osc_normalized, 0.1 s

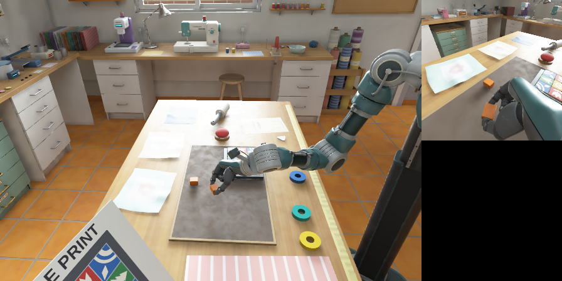R 449 -522 71, 47 -28 -84, -51 -86 0, 13, tips 15 27 124, 16 67 125, 6 44 68, -9 40 61, -21 39 55. Base. Camera 1010 -97 702, -66 -52 -54, -61 79 -2

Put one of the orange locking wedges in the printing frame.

[-0.072, 0.012, 0.022, 0.001, 0.001, 0.115, 1.00, 0.000, 0.000, 0.000, 0.000, 0.000, 0.000, 0.000, 0.000, 0.000, 0.000, 0.000, 0.000, 0.000, 0.000, 0.000, 0.000, 0.000, 0.000]
